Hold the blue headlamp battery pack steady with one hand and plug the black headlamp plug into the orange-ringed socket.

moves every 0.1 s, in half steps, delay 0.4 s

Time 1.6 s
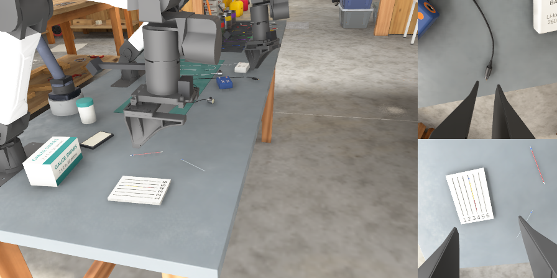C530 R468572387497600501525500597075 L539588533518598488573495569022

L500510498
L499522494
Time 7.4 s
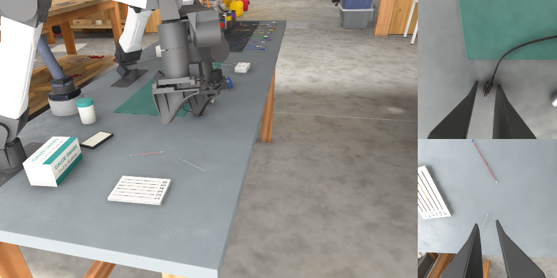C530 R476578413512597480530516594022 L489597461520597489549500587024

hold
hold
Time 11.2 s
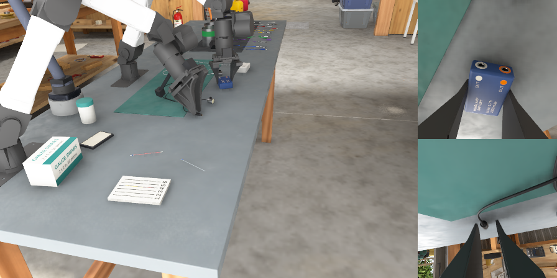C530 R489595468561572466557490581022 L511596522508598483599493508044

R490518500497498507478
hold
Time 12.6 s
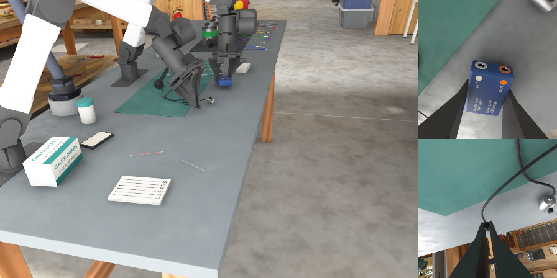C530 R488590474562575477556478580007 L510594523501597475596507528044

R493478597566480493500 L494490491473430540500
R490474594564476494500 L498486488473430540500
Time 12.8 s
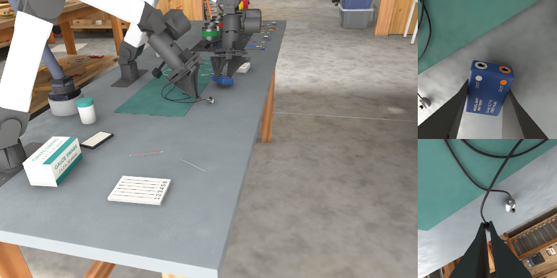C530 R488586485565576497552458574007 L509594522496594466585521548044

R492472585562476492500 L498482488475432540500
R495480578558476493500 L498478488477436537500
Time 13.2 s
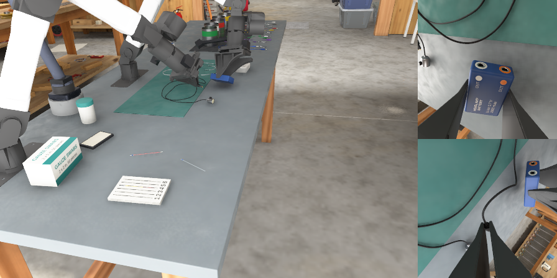C530 R487583504566564538542426553007 L508593521494584447545550574044

R512502528520486498500 L498480492487468519500
R513504512510494498500 L501484494490482510500
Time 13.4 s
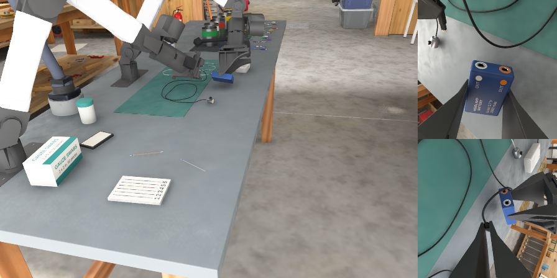C530 R487579513565551556535414538007 L508592520497579439520560578044

R511502504 L501488496493490504500
L499490496496496501500
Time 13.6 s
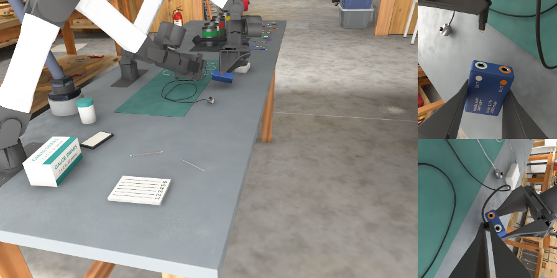C530 R487578519560541569530409527007 L507591519500575434499566575044

hold
hold
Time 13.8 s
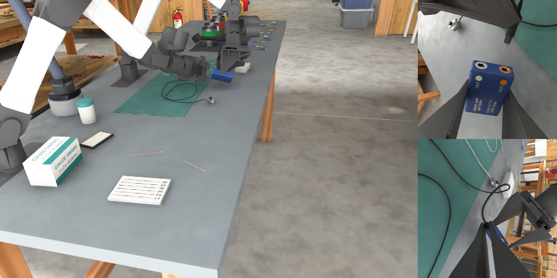C530 R488578521558536573529407523007 L507590519501573432488567573044

R504496501492496502500 L501492496504502499500
R509494504482492502500 L498494492512504500500
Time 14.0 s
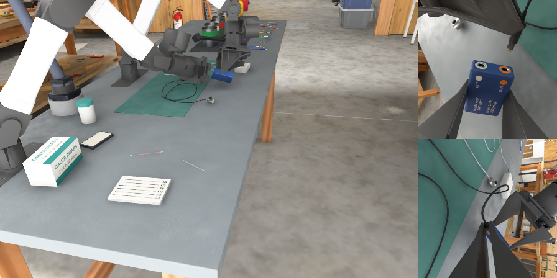C530 R489578522558535573528407523007 L507589518502573431485568572044

R513500506468488502500 L501492496520506500500
R516506507460486502500 L502490498524508499500
R511506512460486502500 L502490498522506500500
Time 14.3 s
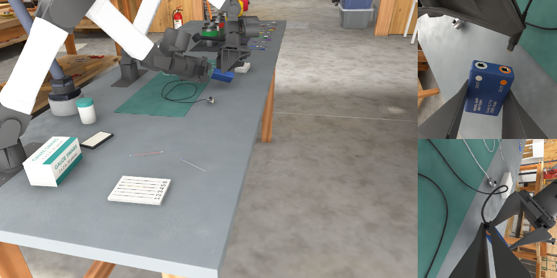C530 R489578522558535574528407523007 L507590518502573431485568572044

R506506511466486503500 L500494498519504502500
R502506508474490503500 L500494498513504504500
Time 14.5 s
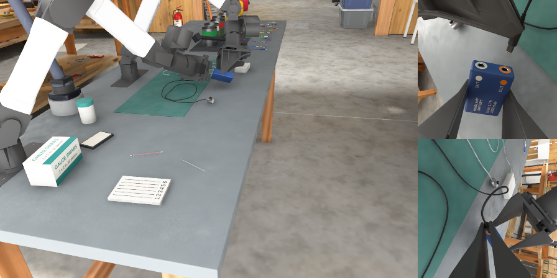C530 R489578522556540573528409529007 L507590518501576435486565575044

R499508506482494502500 L501494496508504500500
hold
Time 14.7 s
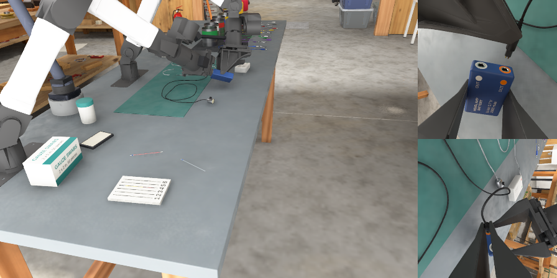C530 R490578523552550569527414543007 L507590518499581442488558581044

hold
hold
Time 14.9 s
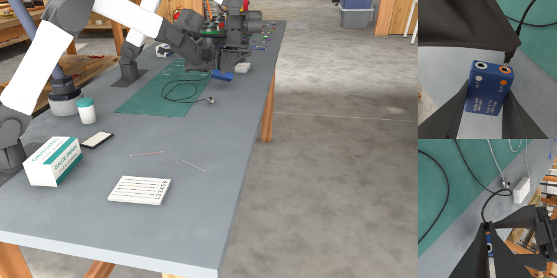C530 R491578524548558565525419554007 L507590518498585448489552585044

R506502497504500499500
R509502492508500500500
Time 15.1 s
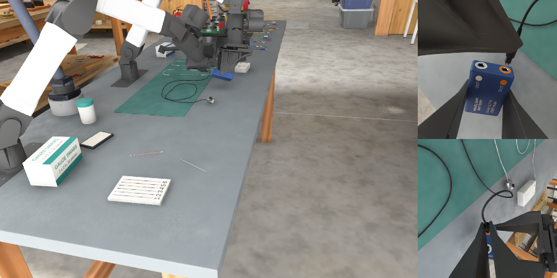C530 R491578524547563562524423559007 L507589518497587451490548587044

R505504493508500500500
R505502493506500501500
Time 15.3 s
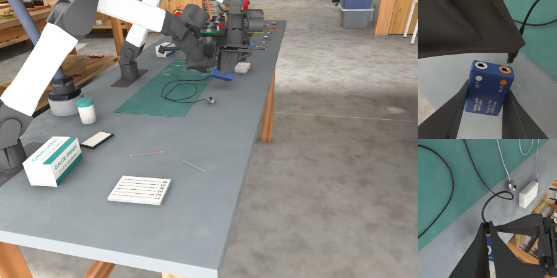C530 R491579524546563562524424560007 L507589518497587452490548587044

R509498496
R512496498
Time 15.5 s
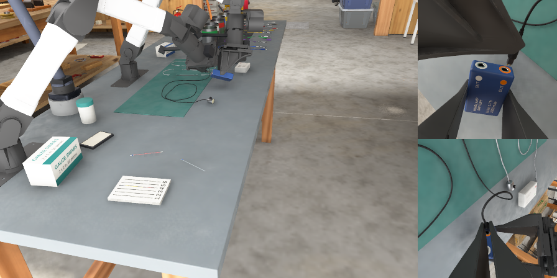C530 R492579524547562563524423558007 L507589518497587452490548587044

R514498497502502498500 L497494496498500502500
R516502497 L495494497499500504500
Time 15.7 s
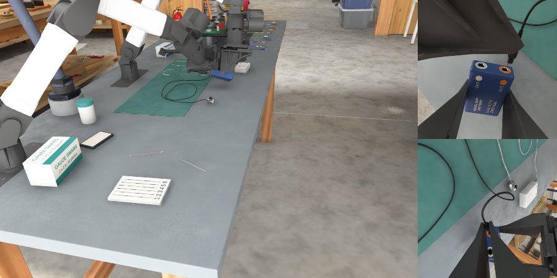C530 R492580523546561564525422557007 L507589518497587452490548587044

R512504498500502498500 L495494497
R510506498
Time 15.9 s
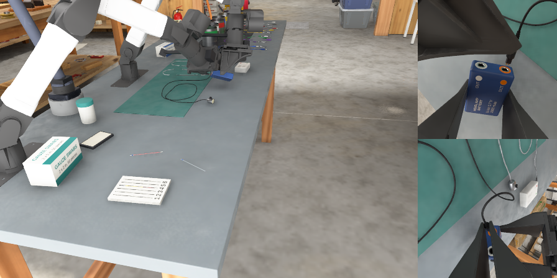C530 R493580523546561565525421556007 L507589518497587452490548587044

hold
hold
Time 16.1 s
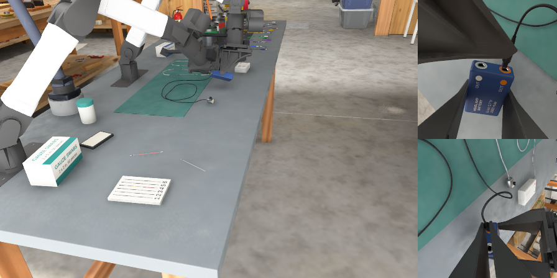C530 R494580523547560565524421556007 L507589518496587452490548587044

R516504497500504498500 L486494492497500507500
R522502496501506496500 L475492489496500511500
R533502491500510492500 L463488489496498519500
R549502482500516488500 L447484490495500527500
R576502463497526482500 L421478491496500540500
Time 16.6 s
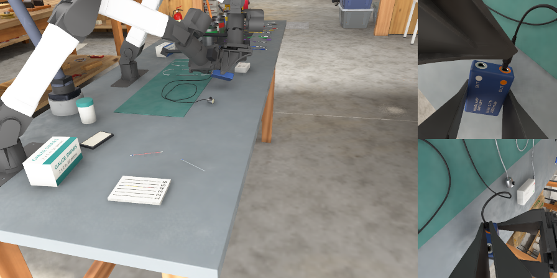C530 R494580523547560565524421556007 L507589518496588452490548587044

R603502441493536477500 L395472492496500554500
R628498424493546473500 L372460491497500566500
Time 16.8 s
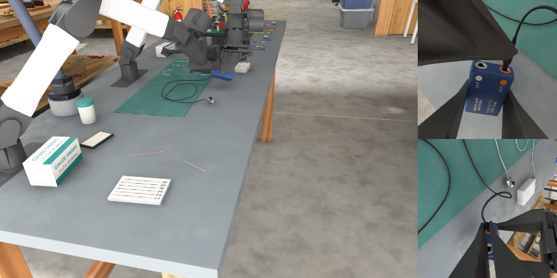C530 R494580523547560565524421556007 L507589518496587452490548587044

R649494408491554467500 L349448489497500578500
R669490394491562463500 L335438488497498586500
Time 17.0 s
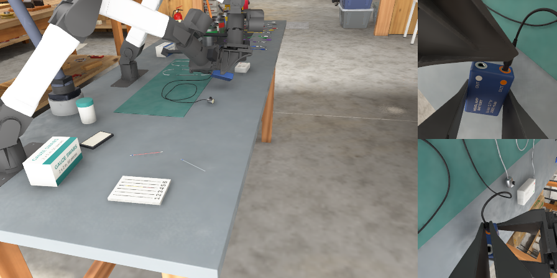C530 R495580523548560565524421556007 L506589518495587452489548587044

R679488383490566461500 L324432488498498592500
R683486383490568459500 L322430488498498594500
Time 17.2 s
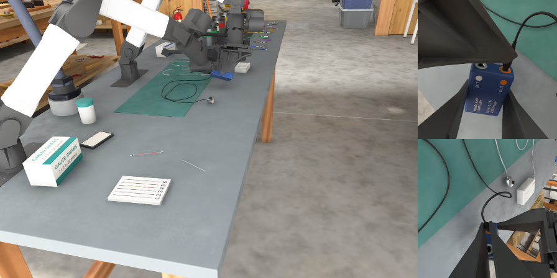C530 R495580522548560564524421556007 L506589518494587451489548587044

R675486386490564461500 L329434489498498592500
R649488408491554467500 L354444492499500576500
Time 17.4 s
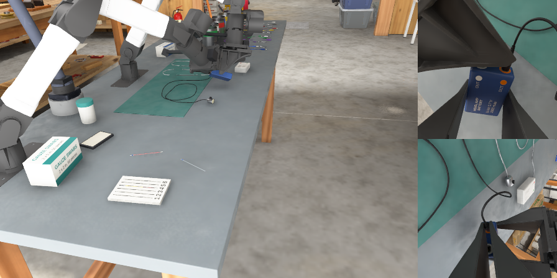C530 R496580522549560563524421556007 L505589518493587451488548587044

R615492433493542475500 L385458494499500559500
R582496451497530482500 L416472496498500541500
R547500470498516490500 L449482498498500523500
R512504489499504496500 L486492501499500504500
R486506503498496502500 L518498500500500492500
R492508500498498502500 L512500498
R503510493496502501500 L498496498500500500500
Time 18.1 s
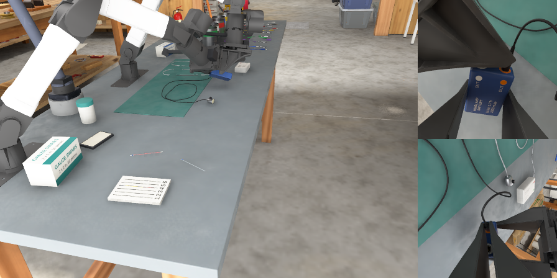C530 R496580522549560564525421556007 L505589518493587451488548587044

R505508493 L496496501
hold
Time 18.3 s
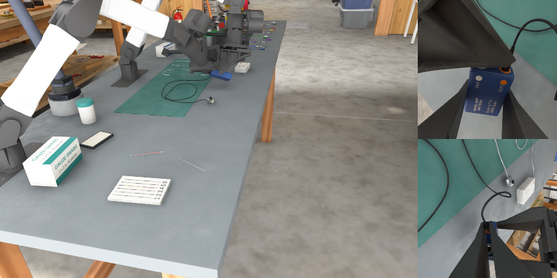C530 R495580523548559565524420555007 L506589518494587451489548587044

R503506495498502500500 L498498502500500500500
hold
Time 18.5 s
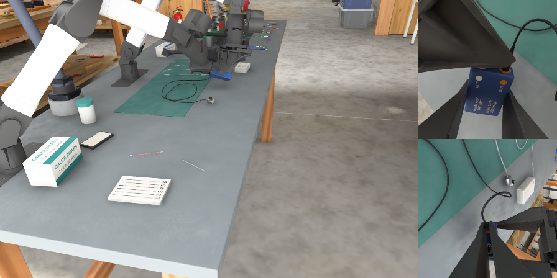C530 R495580523547559565524420555007 L506589518495587451489548587044

hold
R503506495498502500513
R501504496
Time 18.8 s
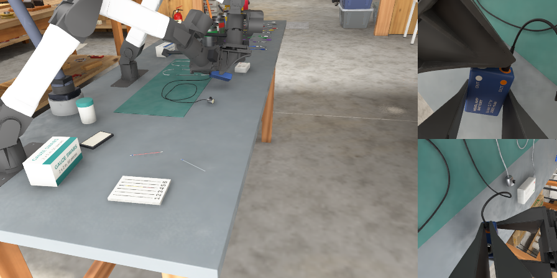C530 R495580523547559565524420555007 L506589518495587451489548587044

R498498488498500500500
R492492481 L498496500500502498500
R484480479 L498496500501512494500
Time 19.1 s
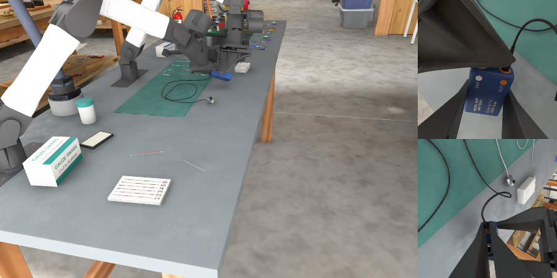C530 R495580523547559565524420555008 L506589518495587451489548587044

R481470477 L500498502506524487500
R483462475502500500500 L502498502508542476500
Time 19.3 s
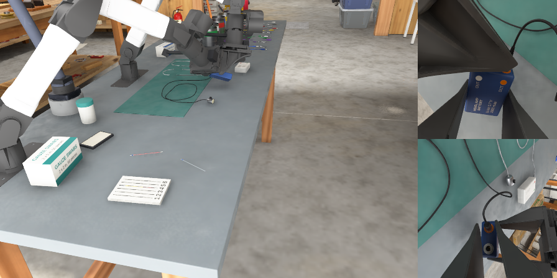C530 R495580523547559565524420555020 L506589518495587451489548587044

R483458475 L506500499510558467500
R485458474 L510502498511566463500
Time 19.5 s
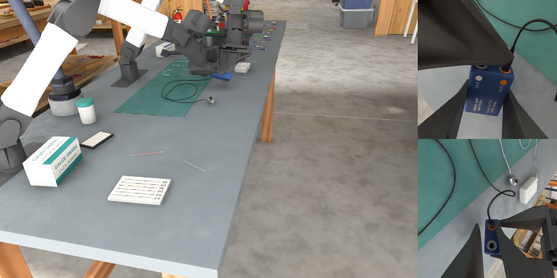C530 R494580521547560565524421556020 L506589518495587451490548587044

R485458476 L516500499513570463500
R485460476 L516498499513570465500
